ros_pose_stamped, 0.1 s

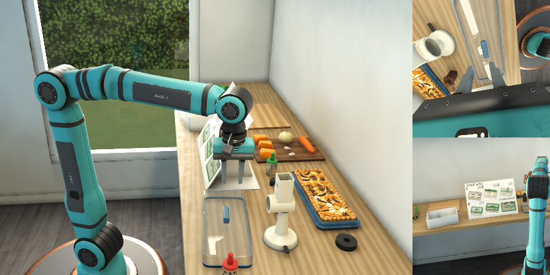R 541 84 174, 1 1 -100, -88 -48 -1, 34. Base. Camera 941 -797 761, -44 79 -43, 87 49 1
pose: {position: {x: 0.5406, y: 0.0841, z: 0.1736}, orientation: {x: -0.860, y: 0.510, z: -0.001, w: 0.004}}
gripper: {position: 0.0345}
base: {forward: 0.0000, left: 0.0000, turn_left: 0.000}

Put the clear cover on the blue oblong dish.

pose: {position: {x: 0.5308, y: 0.0696, z: 0.1145}, orientation: {x: -0.860, y: 0.511, z: -0.001, w: 0.002}}
